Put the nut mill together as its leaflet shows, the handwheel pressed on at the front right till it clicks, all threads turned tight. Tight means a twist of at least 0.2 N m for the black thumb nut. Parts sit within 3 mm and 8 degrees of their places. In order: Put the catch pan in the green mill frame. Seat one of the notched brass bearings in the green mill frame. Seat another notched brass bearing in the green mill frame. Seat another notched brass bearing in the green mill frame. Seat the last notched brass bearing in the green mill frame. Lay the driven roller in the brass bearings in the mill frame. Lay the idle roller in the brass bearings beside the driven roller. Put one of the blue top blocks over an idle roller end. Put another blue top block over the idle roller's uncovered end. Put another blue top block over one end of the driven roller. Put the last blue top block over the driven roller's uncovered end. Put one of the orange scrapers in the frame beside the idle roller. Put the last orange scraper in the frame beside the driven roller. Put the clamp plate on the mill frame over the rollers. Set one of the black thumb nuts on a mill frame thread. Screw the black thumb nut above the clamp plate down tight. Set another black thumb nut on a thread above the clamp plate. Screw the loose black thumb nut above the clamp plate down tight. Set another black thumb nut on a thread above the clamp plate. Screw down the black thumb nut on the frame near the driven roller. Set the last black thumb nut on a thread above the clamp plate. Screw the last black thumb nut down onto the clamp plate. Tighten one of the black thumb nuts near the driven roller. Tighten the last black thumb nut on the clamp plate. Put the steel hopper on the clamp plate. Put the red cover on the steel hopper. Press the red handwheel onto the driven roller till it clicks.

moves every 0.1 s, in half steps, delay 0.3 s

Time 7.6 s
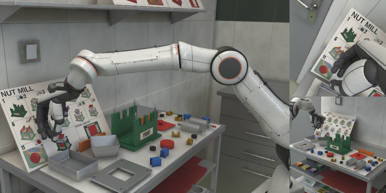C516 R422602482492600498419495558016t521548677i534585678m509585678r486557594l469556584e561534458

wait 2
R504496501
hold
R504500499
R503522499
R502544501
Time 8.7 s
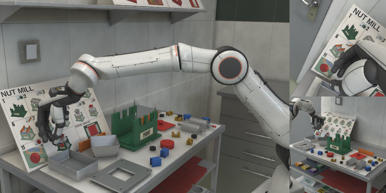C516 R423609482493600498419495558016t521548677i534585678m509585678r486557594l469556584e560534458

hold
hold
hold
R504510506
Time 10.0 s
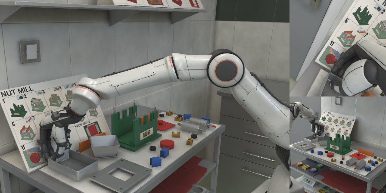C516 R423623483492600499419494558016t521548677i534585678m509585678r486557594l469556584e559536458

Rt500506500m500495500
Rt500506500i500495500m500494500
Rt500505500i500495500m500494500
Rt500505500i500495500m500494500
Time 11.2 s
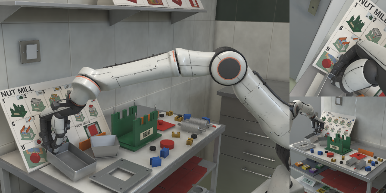C516 R423611483492600499419494558000t522557677i533576677m511575678r486557590l470556581e561534458

R525380526497524497500m494482490r500501496l500501497
R542392547495526496500
R559410566496528494500r499501496l500501497
R572440583496528494500
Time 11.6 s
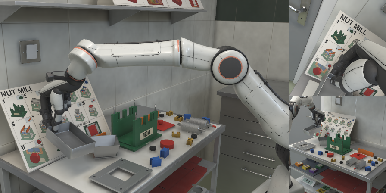C516 R425589486493600498427496569000t522557677i533575677m512575678r486558585l470558577e561534458

R577462592495528496500m503484492r499501497l500501497
R584480598495528496500
R587490600495526496500t505540481r500502498
R585498599496526494500
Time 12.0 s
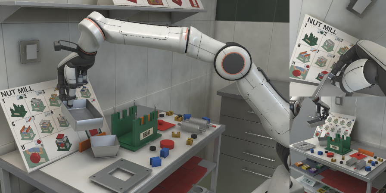C516 R439575502494600496443500582000t521557677i533576677m505574677r486558581l469559574e566530462

R585498599496526494500
R585496599496524494500
R587494600497526497500t503539482m499483491r500502499
R585496599497526497500
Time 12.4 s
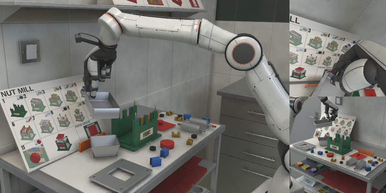C516 R456574523495600493460504592000t522557677i533576677m509574678r486560580l469559572e575524467

R584496596495526496500
R585496599495526496500
R584496598497524497500
R585496599498524495500
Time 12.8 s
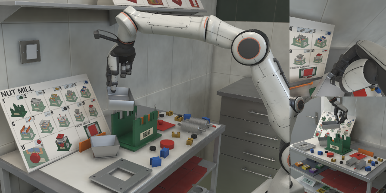C516 R474573545494599491478508597000t523557677i533576677m512574678r486561579l469559572e581522472

R584496596495526496500
R584496598495526496500
R584498598497526497500
R584508596497526497500t501540481i497484493
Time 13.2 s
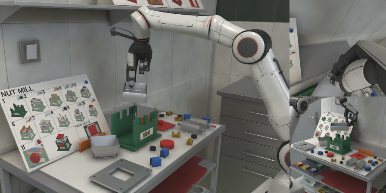C516 R492573566494599488497512599000t523557677i533576677m512574678r486561579l469559572e584523479

R581522593495526496500
R572548583495528496500
R561574571494530498500
R544596550496528499500i496485494m495483490
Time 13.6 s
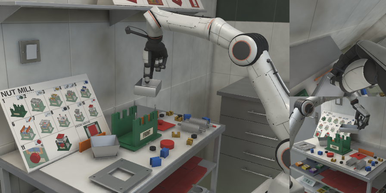C516 R509575587493599486516515597000t523557677i534575677m512574678r486561579l469559572e584527490

R529604532496524499500
R514588514498518499500
R507564505500512500500
R503532499
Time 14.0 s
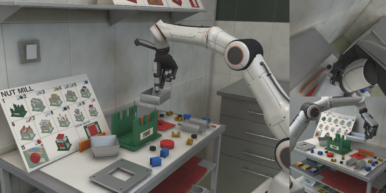C516 R519594599491598483536519591000t523557677i534576678m511574677r486561579l469559572e584532497

hold
hold
hold
R501498498
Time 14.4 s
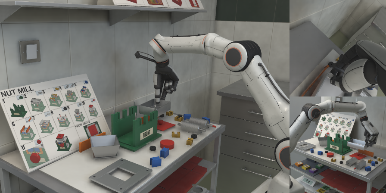C516 R520603599490598484541519589000t523557677i534576678m511574677r486561579l469559572e583532497

R499498496
R499500496
hold
hold
hold
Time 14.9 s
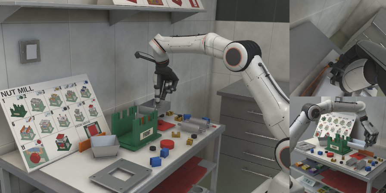C516 R520603599490598484541519589000t523557677i534576678m511574677r486561579l469559572e583532497

R499496491498498499500
R495496485499496497500
R493496483499494496500
R493498483499494496500
R492498482499496497500
